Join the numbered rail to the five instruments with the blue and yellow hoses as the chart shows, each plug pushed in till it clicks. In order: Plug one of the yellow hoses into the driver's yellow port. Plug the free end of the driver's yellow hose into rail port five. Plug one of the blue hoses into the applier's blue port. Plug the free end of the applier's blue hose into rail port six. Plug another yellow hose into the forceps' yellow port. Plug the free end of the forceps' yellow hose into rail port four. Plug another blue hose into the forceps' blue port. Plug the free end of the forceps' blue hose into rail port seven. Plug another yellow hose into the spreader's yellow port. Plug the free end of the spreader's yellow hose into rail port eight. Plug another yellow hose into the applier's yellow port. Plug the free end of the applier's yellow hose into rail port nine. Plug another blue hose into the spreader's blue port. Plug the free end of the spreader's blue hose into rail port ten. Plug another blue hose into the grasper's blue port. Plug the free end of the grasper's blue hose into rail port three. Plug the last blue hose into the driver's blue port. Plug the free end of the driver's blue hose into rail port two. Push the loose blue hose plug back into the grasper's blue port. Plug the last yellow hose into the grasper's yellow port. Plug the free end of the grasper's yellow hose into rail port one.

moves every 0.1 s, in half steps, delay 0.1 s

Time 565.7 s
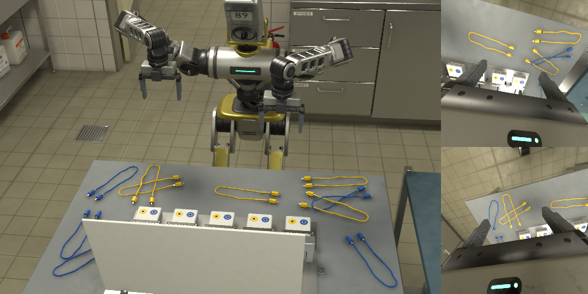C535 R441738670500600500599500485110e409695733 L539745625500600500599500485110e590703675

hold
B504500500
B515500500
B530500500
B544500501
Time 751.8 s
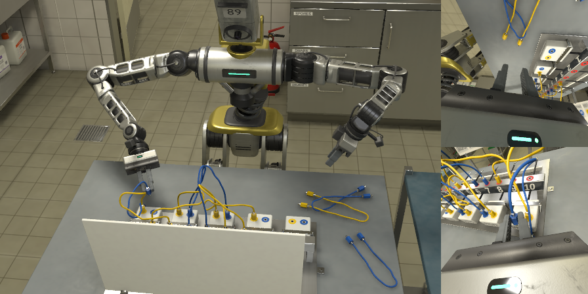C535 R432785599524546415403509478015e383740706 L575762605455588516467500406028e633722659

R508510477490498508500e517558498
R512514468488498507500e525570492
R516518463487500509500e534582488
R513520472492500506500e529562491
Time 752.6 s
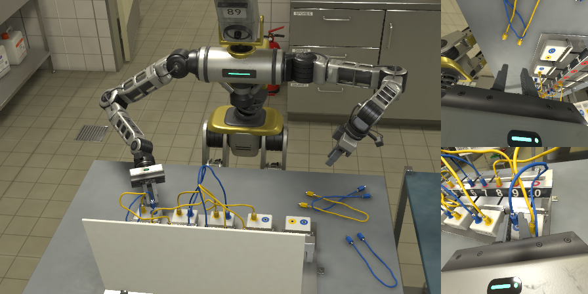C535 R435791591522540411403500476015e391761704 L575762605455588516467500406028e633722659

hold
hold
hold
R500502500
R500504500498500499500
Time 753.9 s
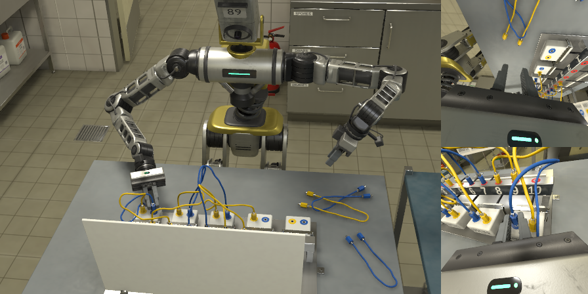C535 R435793591522537410403500476015e395767707 L575762605455588515467500406028e633722659

R499528502e509514504
R498532501e510514503
R498538501e510514503
R498542501e510512501
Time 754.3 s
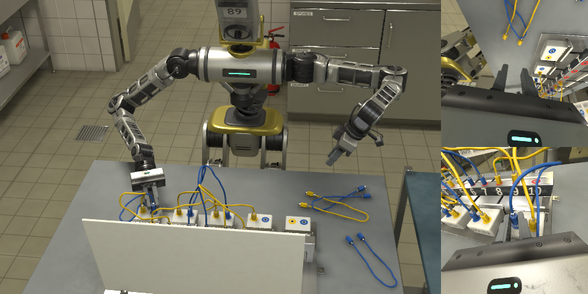C535 R435793591523534409403499475015e397769708 L575762605455588515467500406028e633722659

R499502498502500501500e497496497
hold
hold
hold
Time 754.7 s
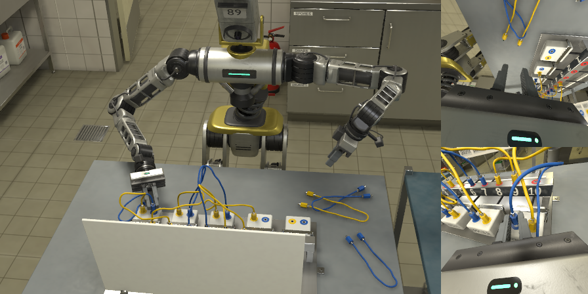C535 R435793591523534409403499475015e396769708 L575762604455588516467500406028e634722659

L500500500
hold
R499504502
R499506502
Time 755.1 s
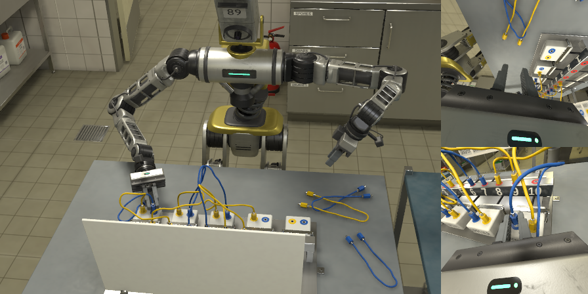C535 R435793591523534409403499475015e396769708 L575762605455588516467500406028e633722659

R499508502
R499508502
hold
hold
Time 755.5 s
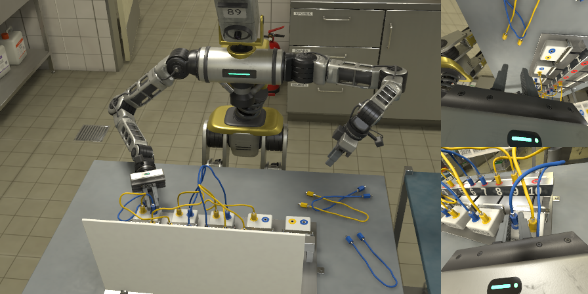C535 R435794591523534409403499475015e397769708 L575762605455588516467500406028e633722659

R499496502e503502503
R499488502e501502502
R500490500504500499500e499500498
R501494496506502500500
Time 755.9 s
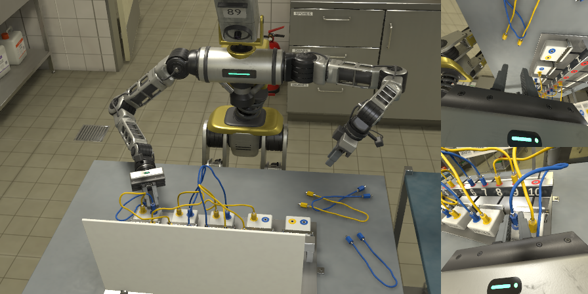C535 R435792591523536409403500475015e397770708 L575762605455588516467500406028e633722659

hold
hold
hold
hold
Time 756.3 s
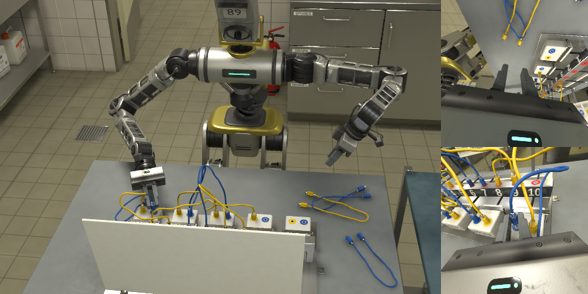C535 R435792591522537410403500476015e397770707 L575762605455588516467500406028e633722659

R501502498
R501506496498498499500e508508502
R501508496e512514503
R500510500498500501500
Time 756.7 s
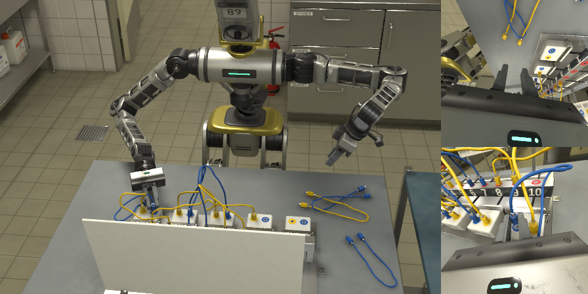C535 R436793590523536410403500475015e398771708 L575762605455588516467500406028e633722659

R500510500
R500514500e510510503
R498520499e512512503
R498524501e512512503
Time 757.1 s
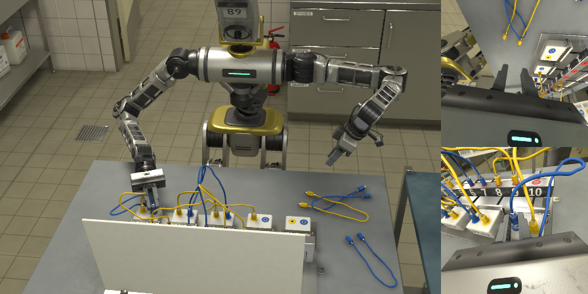C535 R436793590523534409403499475015e401774709 L575762605455588515467500406028e633722659

R498530501e512512503
R498534501e512512503
R499540502e512512501
R498544501e512512501
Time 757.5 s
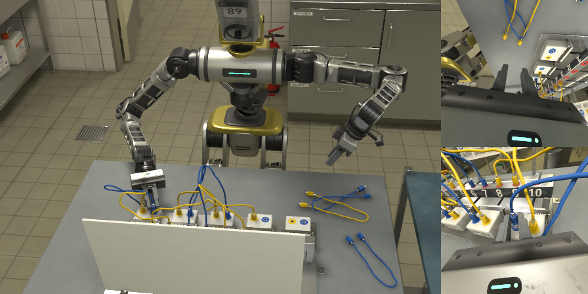C535 R436793590523531408403499475015e402775710 L576762605455588515467500406028e633722659

R499502498502500501500e496498499
hold
hold
hold
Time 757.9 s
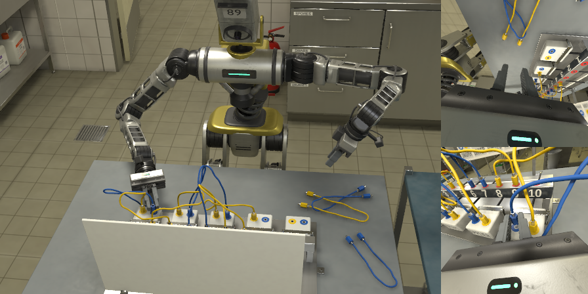C535 R435793590523532408403499475015e402775710 L575762605455588516467500406028e633722659

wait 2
R500506500
R500510500
Re508506502
hold
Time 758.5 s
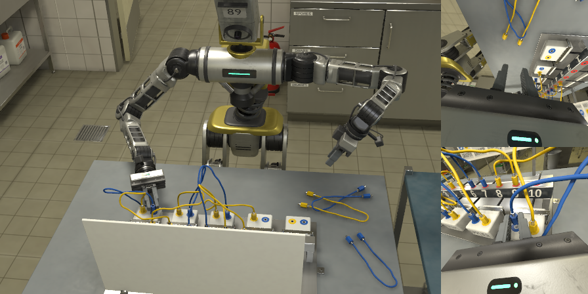C535 R435793590523531408403498475015e403776710 L575762605455588515467500406028e633722659

hold
hold
R500502500
R499494502504500499500
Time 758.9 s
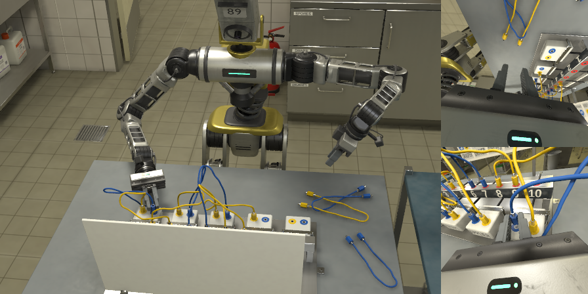C535 R435793590523531408403498475015e403776710 L575762605455588516467500406028e633722659

R499492504506500500500
R498492506508502500500
R499496504508502500500
hold
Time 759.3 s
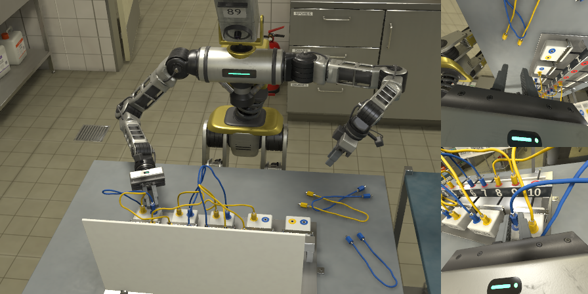C535 R435792591522537410403500476015e402775710 L575762605455588516467500406028e633722659

R500500500
hold
hold
hold
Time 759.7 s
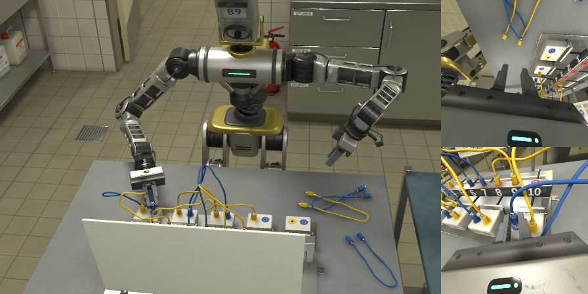C535 R435792591522537410403500476015e402775710 L575762605455588516467500406028e633722659

R501504498498500499500
R502506499496500499500
R502508499
R500510500
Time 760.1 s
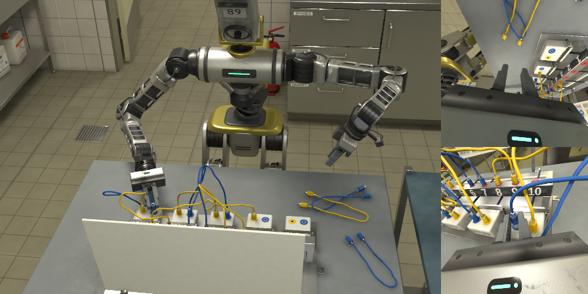C535 R435793591522535409403500476015e403776710 L575762605455588516467500406028e633722659

R500512500
R500516500
R499518502
R499520502
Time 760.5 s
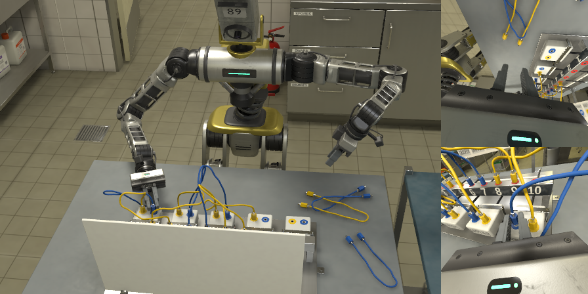C535 R435794591522534409403500476015e403776710 L575762605455588516467500406028e633722659

R499522502
R499526502
R499530502
R499534502
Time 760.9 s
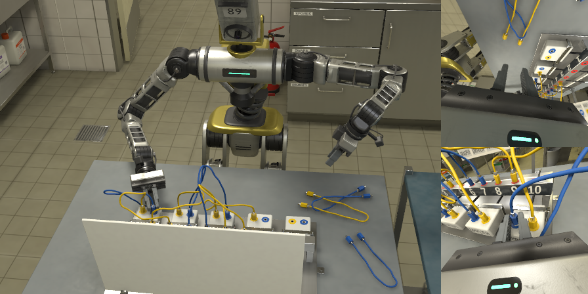C535 R435794591523532408403500476015e404777711 L575762605455588515467500406028e633722659

R499538502e510508501
R499534502e510510503
R499538502e508508500
R499502498500500500500e500498500
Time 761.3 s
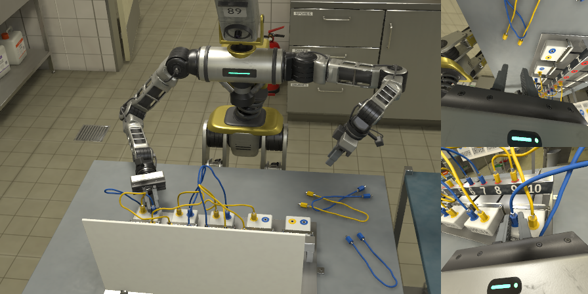C535 R435795591523531408403500476015e405778711 L575762605455588515467500406028e633722659

R499502498502500501500
hold
hold
hold
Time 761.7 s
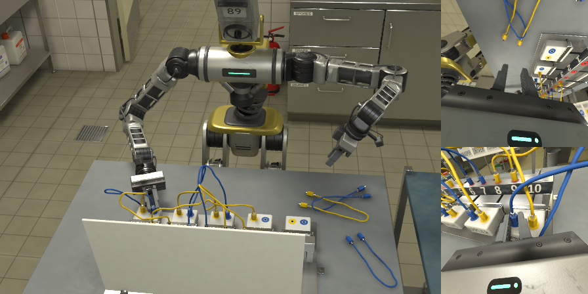C535 R435795591523531408403500476015e405777712 L575762605455588516467500406028e634722659

hold
R499506498
R499510498
Re508508500
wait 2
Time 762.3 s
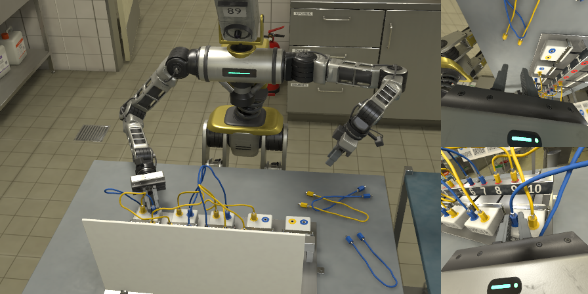C535 R435795591523530407403500476015e406778712 L575762605455588515467500406028e634722659

hold
hold
R499508498502500501513
hold
hold
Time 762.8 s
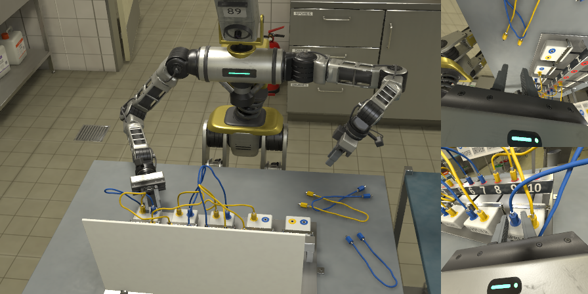C535 R435796591523531408403500476029e406778712 L575762605455588516467500406028e633722659

hold
R499502502
R497498510
R496492522
R492478537
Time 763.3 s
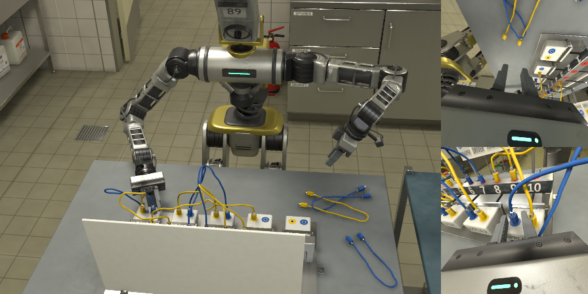C535 R435796592523531408403500476028e405777714 L575762605455588516467500406028e634722659

R492466546502500501500
R495458544510500503500
R496458538517500505500
R501472529531502506500e464462489
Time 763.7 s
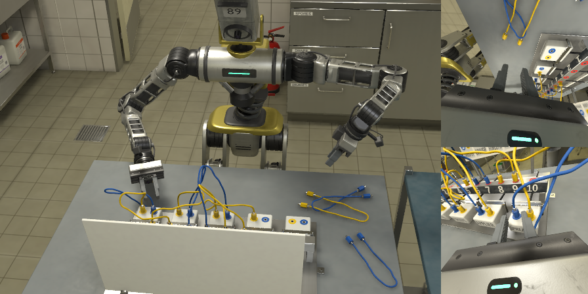C535 R433788602522536409403500476028e401771721 L575762605455588516467500406028e633722659

R503490521545502510500e459462458
R502504517553502512500
R499514518561502514500
R499516520564502515500
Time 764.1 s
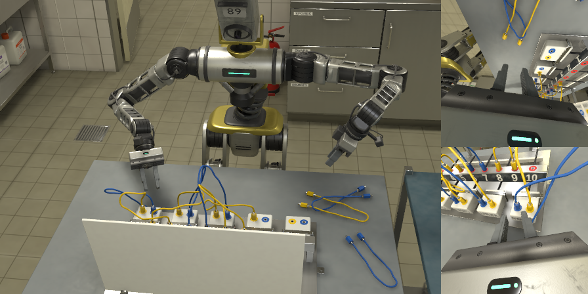C535 R434787607517566427403501477028e393764708 L575762605455588516467500406028e634722659

R498516522562502514500
R500514523557502513500
R502510523548502513500
R503508521535500509500
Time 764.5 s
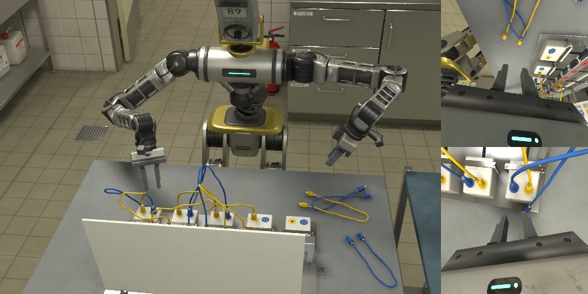C535 R434790611508593463402501479028e395763688 L575762605455588516467500406028e633722659

R504508517523500506500
R505506512
R502504507504500501500
hold
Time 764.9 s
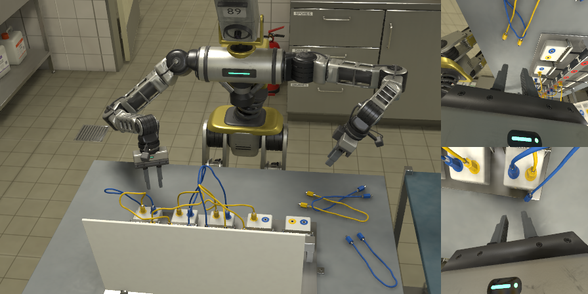C535 R435791615505597477402500479028e397763685 L575762605455588516467500406028e633722659

hold
R500500500
hold
R500498500498502499500
R497490497494508498500
R490478491488514497500
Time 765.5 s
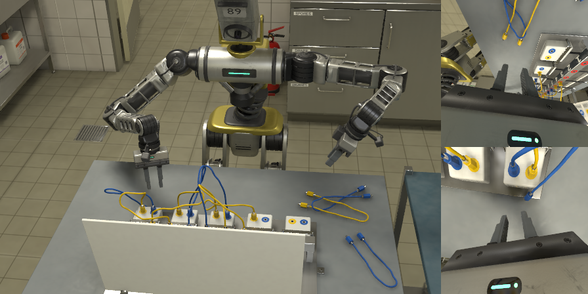C535 R435791615505597477402500480028e397763685 L575762605455588516467500406028e634722659

R483470485481524493500
R478472482473536491500
R478502482468542488500
R478534482467542485500e503526567
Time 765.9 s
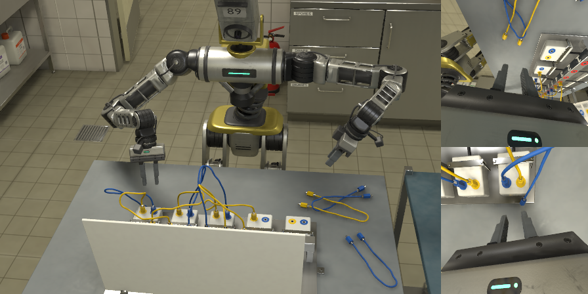C535 R431786612503592460400504502028e394764693 L575762605455588516467500406028e634722659

R480554482469536486500
R484560481474528487500
R488554482486518492500
R494542484494508498500
